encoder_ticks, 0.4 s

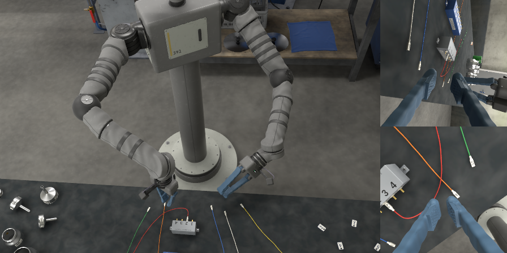R joints 94 41 -111 81 -112 86 -107, 612 -299 59, 3 -5 -100, -86 -52 -1, 11. L joints 56 17 -62 63 126 -50 27, 673 -89 83, 21 -90 -37, -6 -39 92, 24. Camera 1297 -350 1442, -57 15 -81, 35 93 -8
3120,2517,782,2972,771,3026,833,11,2681,2240,1343,2761,3479,1480,2356,24

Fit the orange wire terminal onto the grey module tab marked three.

3129,2569,738,3068,722,2931,571,11,2681,2240,1343,2760,3479,1480,2356,24
